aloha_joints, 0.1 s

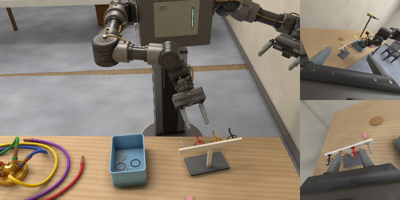R joints 86 13 -92 96 -60 -52 -23, 668 -18 174, 78 18 -59, 10 -98 -17, 54. L joints 33 67 -11 118 -46 15 -94, 534 298 327, 54 -80 -24, -80 -58 12, 110. Torso joints 718. Camera 1360 -221 786, -81 5 -58, 9 99 -5
[0.572, 1.167, -0.198, 2.063, -0.802, 0.257, -1.636, 1.00, 1.505, 0.235, -1.604, 1.675, -1.044, -0.915, -0.399, 0.49, 0.718]

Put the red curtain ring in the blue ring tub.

[0.575, 1.166, -0.200, 2.062, -0.804, 0.257, -1.636, 1.00, 1.486, 0.237, -1.628, 1.645, -0.967, -0.915, -0.462, 0.49, 0.718]
